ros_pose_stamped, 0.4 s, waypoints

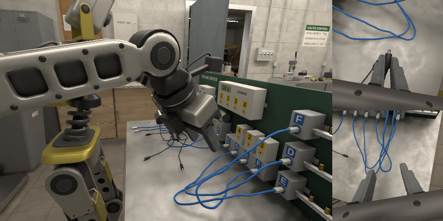R 341 -395 285, 54 25 -81, 42 -91 0, 45. L 372 -80 144, 20 -64 -74, -95 -30 1, 11. Base. Camera 197 -696 445, 20 94 -29, 98 -21 1
right_pose: {position: {x: 0.3413, y: -0.3946, z: 0.2854}, orientation: {x: -0.928, y: -0.204, z: -0.304, w: 0.067}}
right_gripper: {position: 0.0454}
left_pose: {position: {x: 0.3722, y: -0.0803, z: 0.1435}, orientation: {x: 0.754, y: -0.549, z: 0.289, w: 0.214}}
left_gripper: {position: 0.0110}
base: {forward: 0.0000, left: 0.0000, turn_left: 0.000}

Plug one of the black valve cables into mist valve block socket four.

right_pose: {position: {x: 0.3414, y: -0.3947, z: 0.2853}, orientation: {x: -0.928, y: -0.204, z: -0.304, w: 0.068}}
left_pose: {position: {x: 0.4503, y: -0.0896, z: 0.1488}, orientation: {x: 0.866, y: -0.347, z: 0.333, w: 0.138}}
left_gripper: {position: 0.0004}
base: {forward: -0.0001, left: 0.0000, turn_left: 0.000}
